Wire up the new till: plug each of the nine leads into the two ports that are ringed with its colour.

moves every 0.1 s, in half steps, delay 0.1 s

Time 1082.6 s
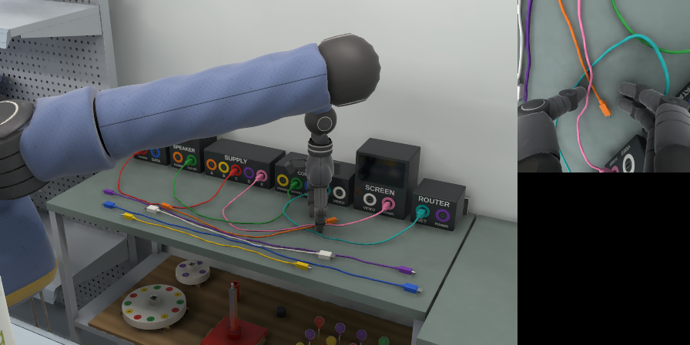C525 R533704610500600496502503600058t500457674i515538673m485537673e533577512

Rt500481502i500521505m500516504
Rt500485502i500522504m500516504
Rt500490500i500523502m500515502
Rt500494500i500522501m500513501
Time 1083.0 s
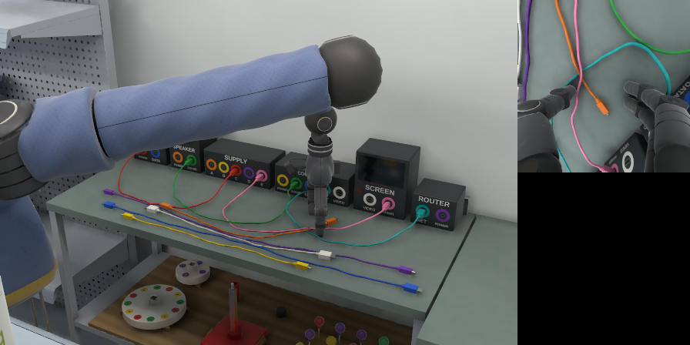C525 R533703609500600500502500600085t500440677i515545678m485550678e533577509

Rt500501500i500500501m500498500
Rt500513499i500488499m500487499
Rt500525498i500479497m500478498
Rt500534497i500474496m500473497
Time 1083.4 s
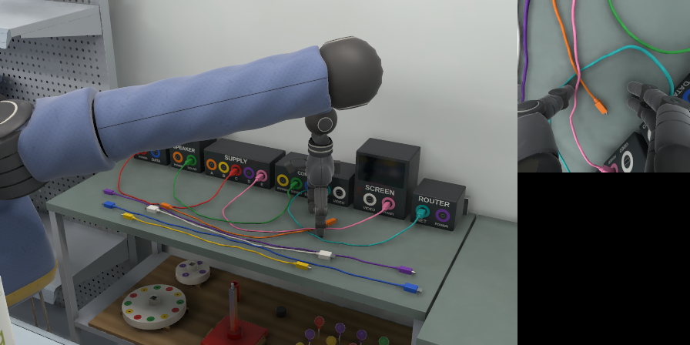C525 R533703610500600501502499600091t500437676i515549678m485553678e533578508

Rt500528498i500482493m500480498
Rt500519499i500493487m500488492
R497522500t500506500i500503489m500500493
R496512502t500499501i500509493m500507494
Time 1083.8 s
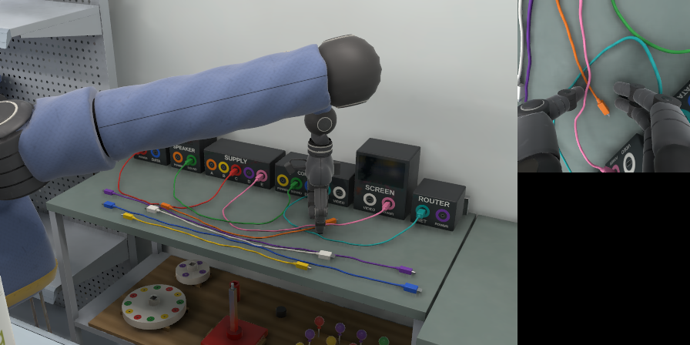C525 R533704609500600497502503600048t500456675i515524669m485529673e533577511

R497498500t500499496i500519510m500515505
R497484498t500490501i500520514m500516508
R495470497t500489502i500519512m500514507
R494458498t500492503i500520507m500510504e499480484
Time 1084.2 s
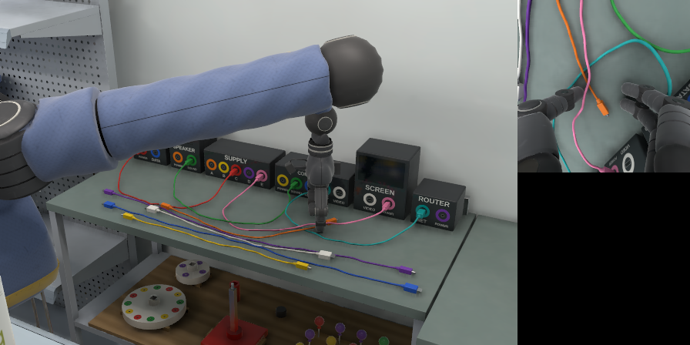C525 R533703609500600498502502600066t500453673i515541673m485543674e533577510

R496466499i500516504e497482493
R496480502i500512502e499496502
R497496500i500506501
Rt500501500i500502500
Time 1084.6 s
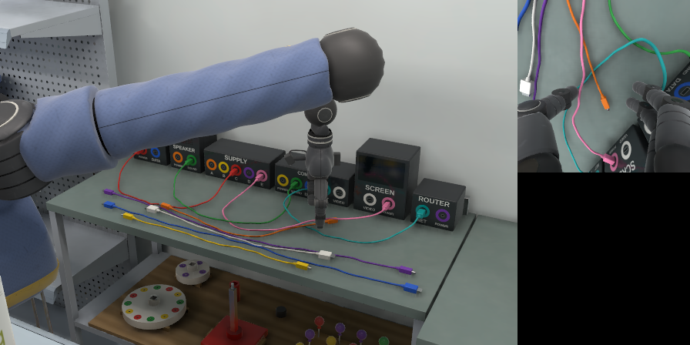C525 R533697609500600500502500600089t500444676i515560680m485552678e533573507

Ri500498499
R498498499500500500500i500496499
Ri500496499
R497498500i500497499
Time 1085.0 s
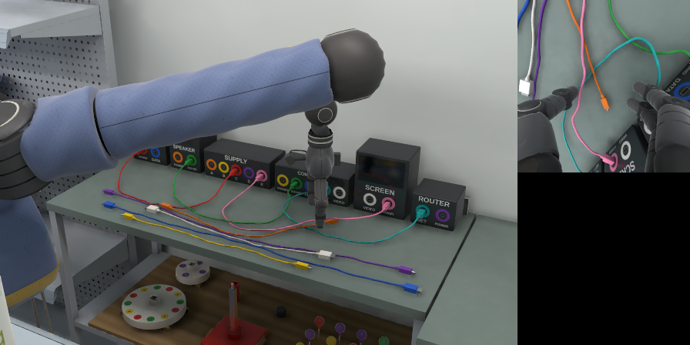C525 R533697609500600500502500600088t500445676i515559680m485552678e533574507

Ri500497498
Ri500497498
Ri500498499
Ri500499500
R497494498
R496480495
R495466489
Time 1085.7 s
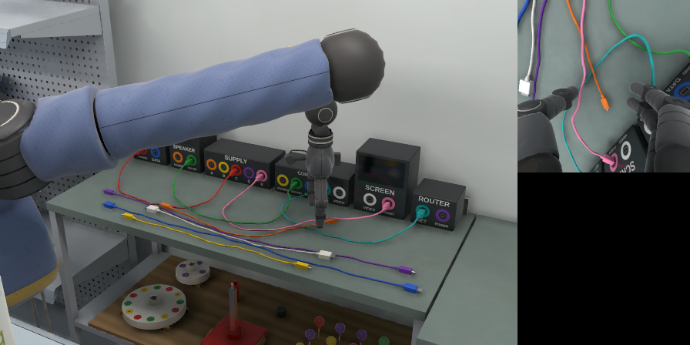C525 R533697609500600500502500600085t500445676i515553678m485552678e533574507

R489456488
R482454490
R476458493
R472464495
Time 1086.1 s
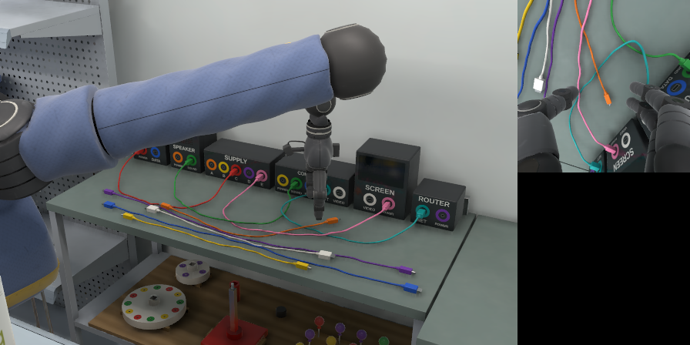C525 R532689607500600500502500600085t500445676i515553678m485552678e532570503

R480478498
R491490499e498492503
Re499498504
hold
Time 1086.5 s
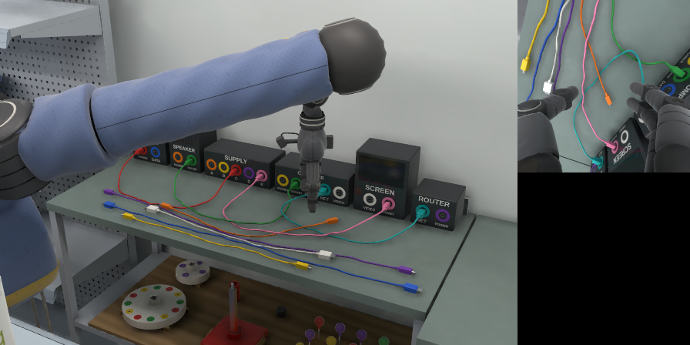C525 R528685606500600500502500600085t500445676i515553678m485552678e532568502

R493498500500498500500t500505500i500496500m500496500
R477498506500484500500t500512493i500488492m500488491
R459496510500468500500t500512491i500488491m500488490
R449496513500462500500t500511487i500487484m500487484
